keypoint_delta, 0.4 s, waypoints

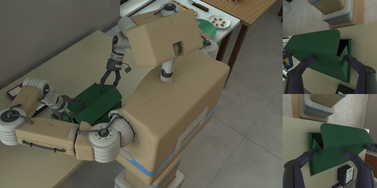R -74 1143 1033, -23 86 -46, -56 -50 -66, 79, tips 0 -48 146, 0 47 146. L -207 1148 873, 40 87 29, -56 48 -68, 81, tips 0 49 146, 0 -49 147. Base. Camera 1310, 6 75 66, 100 -7 0

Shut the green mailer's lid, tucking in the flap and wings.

R491457475470504569534529505t500497500i500505500 L510486512461503473488529477t500503500i500500501 B500500500
